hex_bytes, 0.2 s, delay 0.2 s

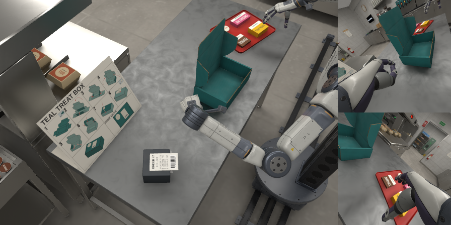R 568 1018 1315, -15 99 -6, -98 -14 17, 96, tips 15 -12 123, 21 106 124, 4 106 125, -13 107 122, -27 103 103. L 113 1014 728, 14 97 20, 18 17 -97, 0, tips 33 -78 94, 29 -110 121, 6 -40 64, -10 -37 59, -22 -38 54. Base. Camera 2010, 0 81 58, 100 0 0

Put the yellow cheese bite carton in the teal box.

7F081A81081B81183E000800800800800800800800800800800800800800800800800800800800800800FFF8008008008008008008008008008008008008008008008007FB7FE
